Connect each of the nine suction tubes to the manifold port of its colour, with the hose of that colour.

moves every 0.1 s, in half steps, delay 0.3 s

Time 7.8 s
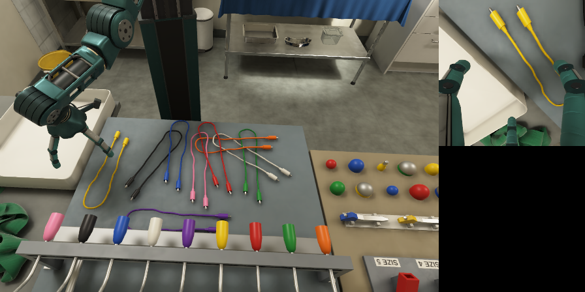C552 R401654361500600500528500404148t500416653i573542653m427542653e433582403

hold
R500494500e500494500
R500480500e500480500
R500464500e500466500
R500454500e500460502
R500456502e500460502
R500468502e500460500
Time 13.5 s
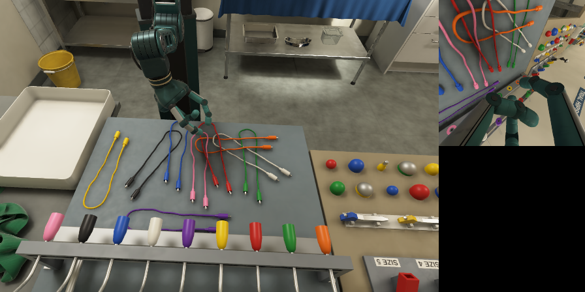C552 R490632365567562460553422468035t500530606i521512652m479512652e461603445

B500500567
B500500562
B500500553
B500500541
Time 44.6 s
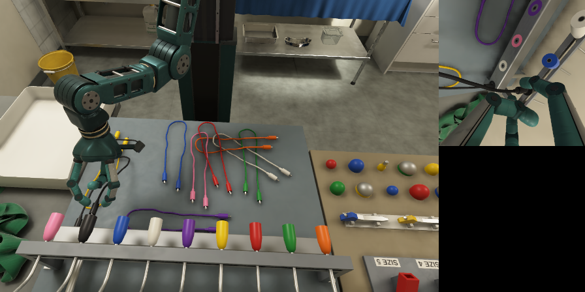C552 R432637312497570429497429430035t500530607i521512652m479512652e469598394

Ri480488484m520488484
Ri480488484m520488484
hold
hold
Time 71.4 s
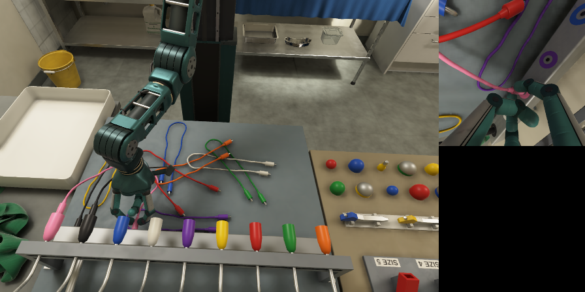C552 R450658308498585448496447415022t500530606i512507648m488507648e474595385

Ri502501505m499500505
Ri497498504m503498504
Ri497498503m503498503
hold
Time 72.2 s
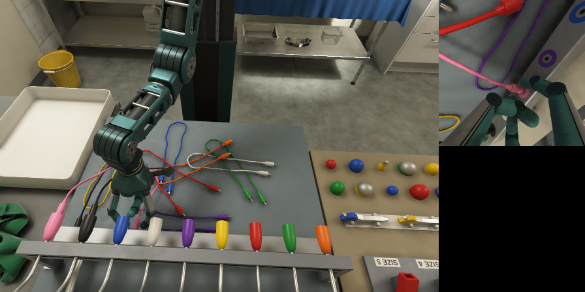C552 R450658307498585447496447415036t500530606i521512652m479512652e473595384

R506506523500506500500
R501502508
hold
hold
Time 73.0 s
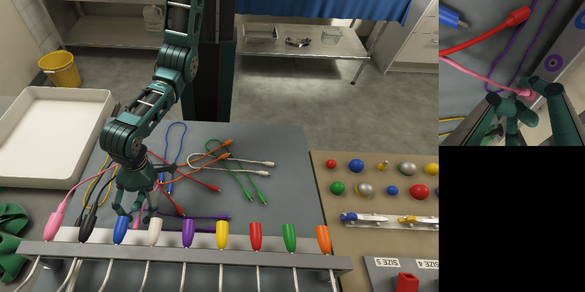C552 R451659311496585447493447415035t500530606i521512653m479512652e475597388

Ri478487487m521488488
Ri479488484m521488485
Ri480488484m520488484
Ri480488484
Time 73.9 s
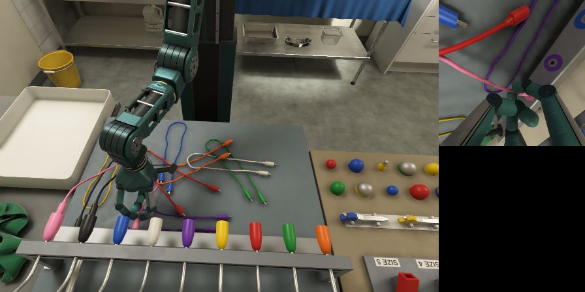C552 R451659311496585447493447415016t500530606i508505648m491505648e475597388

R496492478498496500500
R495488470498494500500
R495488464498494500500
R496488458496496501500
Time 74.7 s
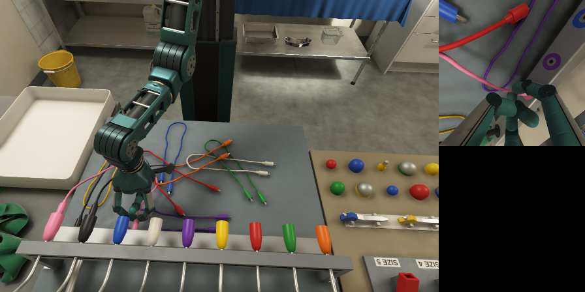C552 R450658309498586449495449414016t500530606i508505647m491505647e473595384

R497492486
R499496506
hold
R499498494
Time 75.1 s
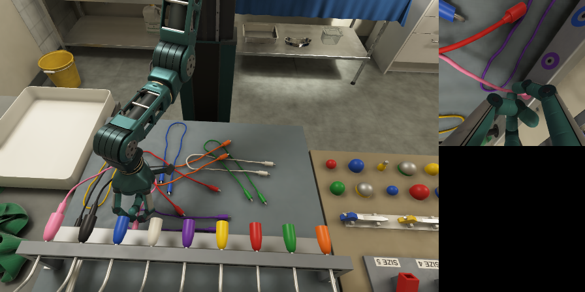C552 R450658309498586449495449414016t500530606i508504647m491505647e473594383

R499496492
hold
hold
hold
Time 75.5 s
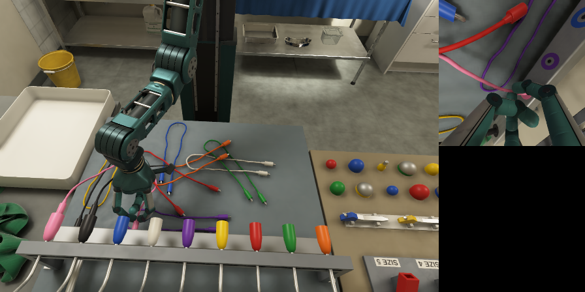C552 R451658309498585448496448415016t500530606i508505648m491505648e474596386

Ri497498497m503498496
R499498494i511506498m489506498
hold
Ri511506498m489506498
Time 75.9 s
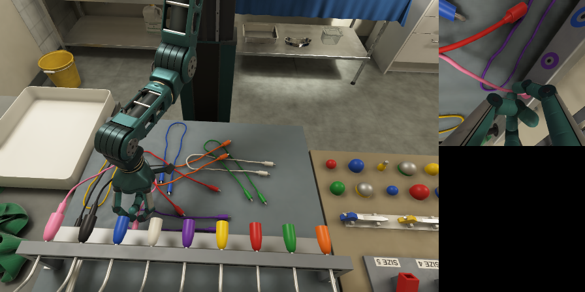C552 R450658309498585448496448415016t500530606i508505648m491505648e474596386

Ri514508501m488507501
Ri507504505m495503505
Ri500500505m501499505
Ri496498504m504497504
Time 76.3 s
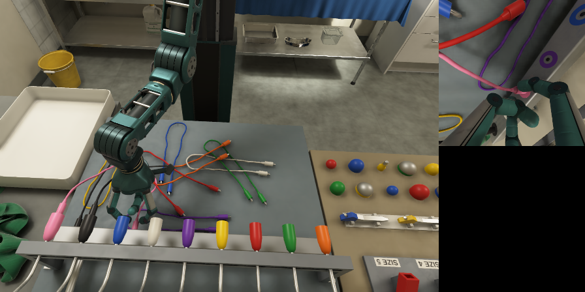C552 R450658308498585447496447415032t500530606i518511645m481511645e474596386

Ri496498503m503498503
hold
hold
hold
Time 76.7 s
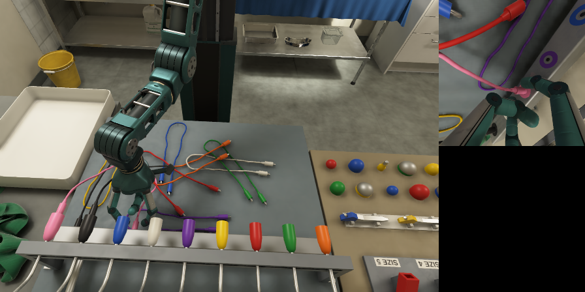C552 R450658308498585447496447415036t500530606i522512651m479512650e474596386

R508482521500494500500
R519464539498484500500
R542462549498466500500
R560468550498450498500
R569480544496444499500
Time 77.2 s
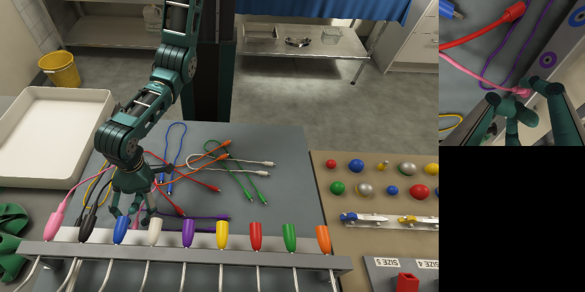C552 R451656310499585447498447415035t500530606i521512652m479512652e474597387

R568490538496442499500
R568494536495442497500
R569496534495442497500
R569500532495442497500
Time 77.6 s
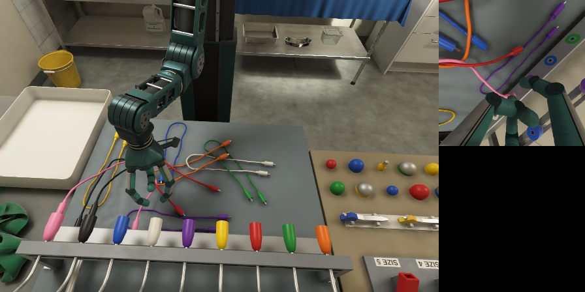C552 R463649320516584448525445420035t500530606i520512652m479512652e479601398

R569502532495442497500
R569506532497442494500
R567512530497446494500
R551532523499460496500
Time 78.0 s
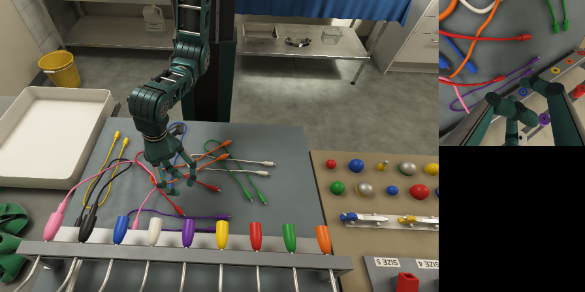C552 R479648328539581457556442441035t500530606i520512652m479512652e483604405

R531546513500474498500
R513532506500488498500
hold
hold
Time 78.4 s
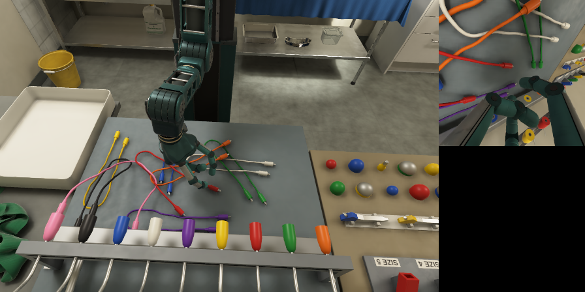C552 R493652335555579474572439467035t500530606i520512652m479512652e485604409

R500500500
R500502500
R500514500501500506500
R500528502504502511500
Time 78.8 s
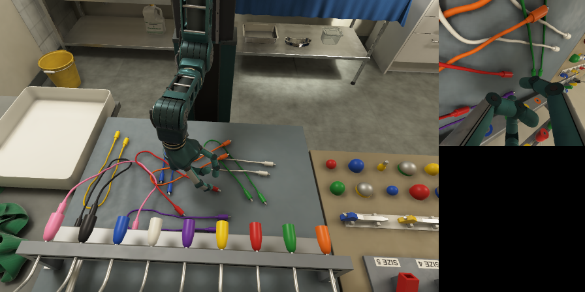C552 R495656336557579477573438471035t500530606i520512652m479512652e485604409

R500542502504502511500
R500546500504500509500
R500534500503500506500
R500518500
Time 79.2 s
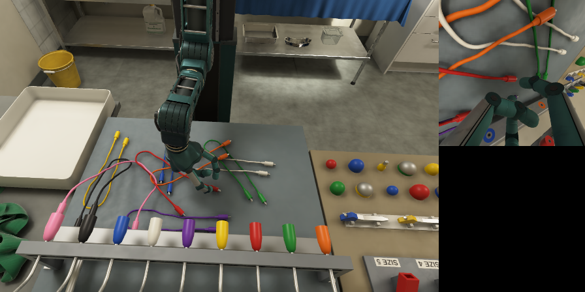C552 R495660336553582478576443469035t500530606i520512652m479512652e486604409

R500508500
hold
hold
hold
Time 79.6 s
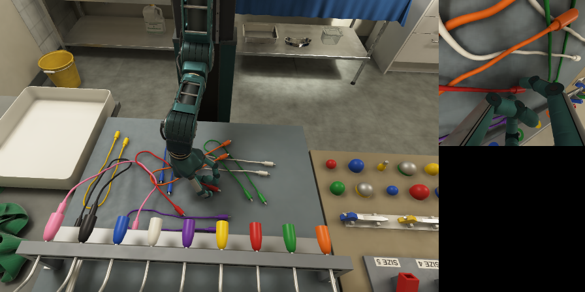C552 R495667336550584480578446468035t500530606i520512652m479512652e486604408

Ri492495500m509495500
Ri480488491m520488491
Ri478487487m522487487
R500502500i478488485m521488485
Ri479488485m521488485
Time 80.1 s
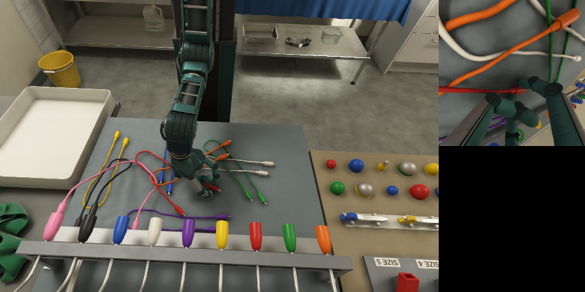C552 R495667336550584480578446468030t500530606i518510653m483510652e486604408

Ri479488485m521488485
hold
hold
hold
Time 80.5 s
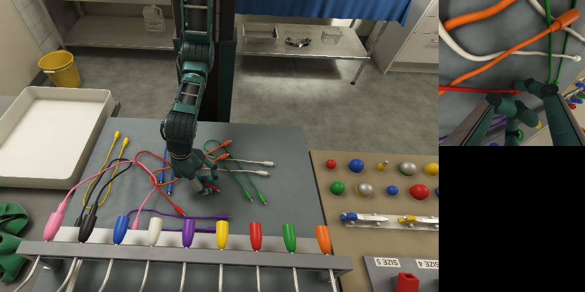C552 R495667336550584480578446468022t500530606i512507650m488507649e486604408

R500474500499504494500
R502444502496508489500
R505414503492516477500
R507394505487524464500
R511384502484530458500
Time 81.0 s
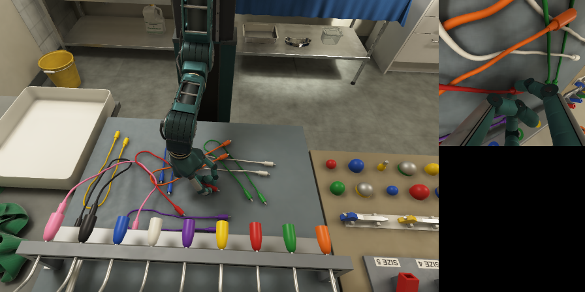C552 R495665336551583479576444467022t500530606i512507650m488507649e486604408

R514384497480532457500
R518384489476532460500
R523384482473532462500
R527388473472530469500
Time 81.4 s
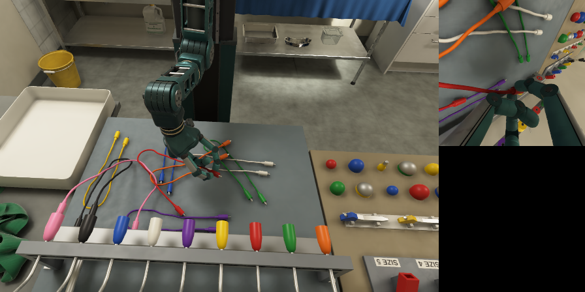C552 R497643336564567462555426462022t500530606i512507650m488507649e485605414

R530392464471530475500
R535394457470530481500
R536396453469532487500
R538396450469532496500
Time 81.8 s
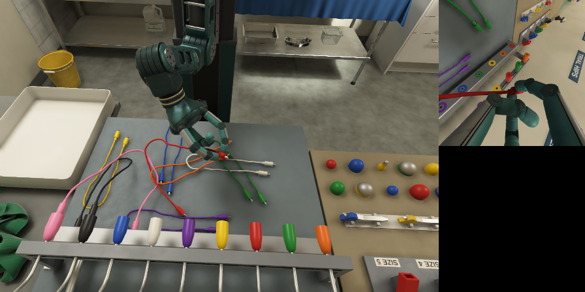C552 R502617332565540436525408469022t500530606i512507650m488507649e487606420

R540398450468534502500
R540396454469538508500
R540394462468540512500
R539390479469544518500
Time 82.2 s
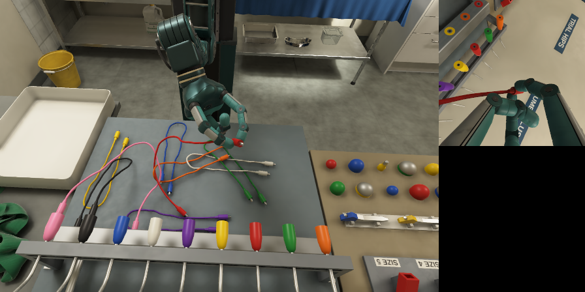C552 R509593321550517415511402486022t500530606i512507650m488507649e487606420

R536388497470546524500
R529390525473548527500
R522398551476548527500
R512408575482544526500
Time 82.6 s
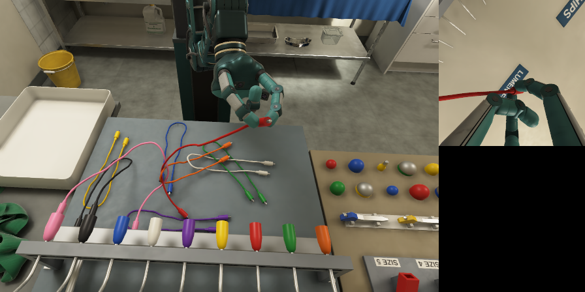C552 R517569313521499402520402505022t500530606i512507650m488507649e493604409

R503418591486542525500
R498428598490538522500
R494436601491534520500
R493442603491530520500
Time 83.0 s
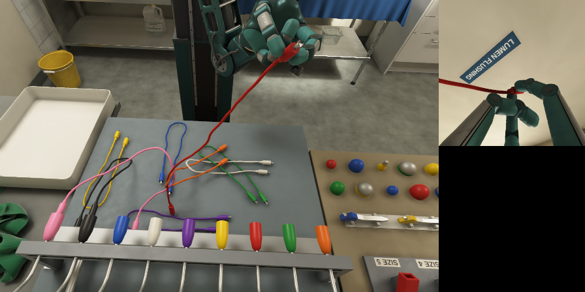C552 R521546323490483402541410511022t500530606i512507650m488507649e512599402

R493448607493526520500
R494452609493524518500
R496456611491520516500
R499464614486512515500
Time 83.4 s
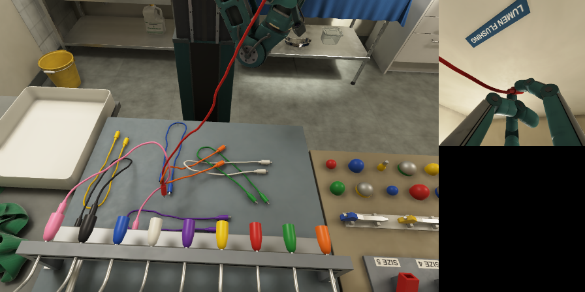C552 R519532345469473409556417505022t500530606i512507650m488507649e527595407

R503476613482502511500
R514502597472484505500
R527532570463466499500
R538562530463452488500
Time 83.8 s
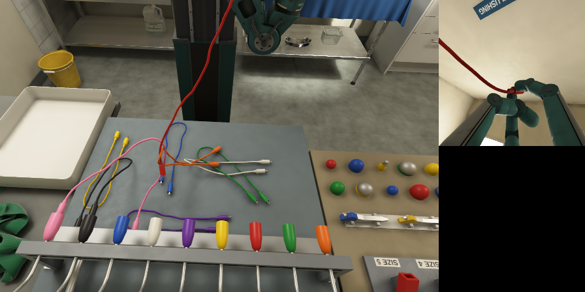C552 R518522370461464415565424503022t500530606i512507650m488507649e533593421

R543584488472448481500
R546596461483452477500
R545600449494456477500
R545602445502462477500
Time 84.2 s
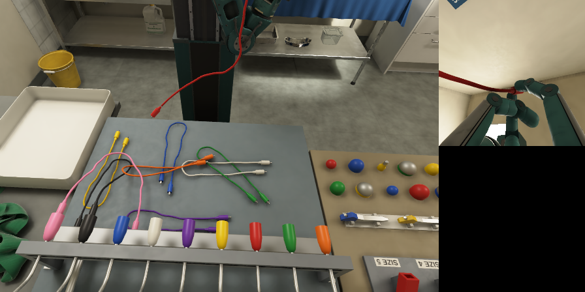C552 R525528386479444420559427535022t500530606i512507650m488507649e512602429

R543602445510468478500
R541598448519474480500
R541600448525478483500
R539600448532484486500
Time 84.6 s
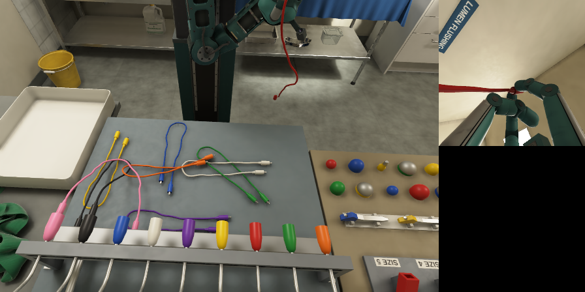C552 R535549376495440420530423556022t500530606i512507650m488507649e488606423

R540600450536490487500
R540600450543494490500
R538600450547496491500
R533600449550498493500
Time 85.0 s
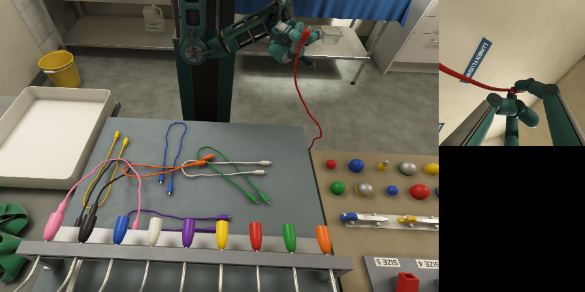C552 R543572365501454411511412545022t500530606i512507650m488507649e483605423

R529598446550500495500
R524598443552502496500
R519598439553502498500
R516596434553502498500
